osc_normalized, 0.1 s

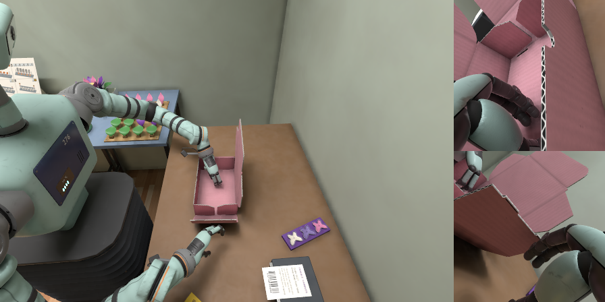R 450 -132 91, 43 29 -86, 55 67 50, 53, tips 13 7 105, 18 72 105, 3 73 105. L 457 165 15, 9 1 -100, -48 88 -3, 24, tips 11 -21 104, 18 -58 105, 3 -58 105. Base. Camera 477 -419 725, 4 73 -68, 100 -7 -1

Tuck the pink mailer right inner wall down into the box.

[-0.013, 0.093, -0.016, -0.017, 0.008, 0.028, -0.33, 0.000, 0.000, 0.000, 0.000, 0.000, 0.000, 0.000, 0.000, 0.000, 0.001, -0.002, 0.001, 0.001, -0.003, 0.003, 0.31, 0.005, 0.006, -0.002, 0.000, 0.000, 0.000, 0.000, 0.000, 0.000, 0.000, 0.000, 0.000]
